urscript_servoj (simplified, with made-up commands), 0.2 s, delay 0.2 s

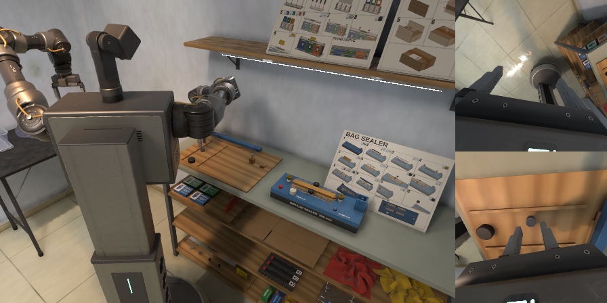R joints 89 21 -112 71 -68 6 80, 606 -230 63, 0 0 -100, 88 -48 0, 37. L joints 136 37 -135 93 -75 34 136, 534 381 358, 0 0 -100, 0 -100 0, 110. Torso joints 806. Base. Camera -819 -331 864, 86 -2 -52, -3 -100 -1
right: servoj([1.5467, 0.3627, -1.9564, 1.2350, -1.1895, 0.1021, 1.3930])
right: rq_move(169)
left: servoj([2.3733, 0.6489, -2.3520, 1.6243, -1.3128, 0.5977, 2.3752])
left: rq_move(0)
set_torso([0.806])
set_base([0.000, 0.000, 0.0000])

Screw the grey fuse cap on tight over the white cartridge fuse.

right: servoj([1.5031, 0.3488, -1.9650, 1.1930, -1.1579, 0.0871, 1.3721])
set_base([0.000, 0.000, 0.0002])
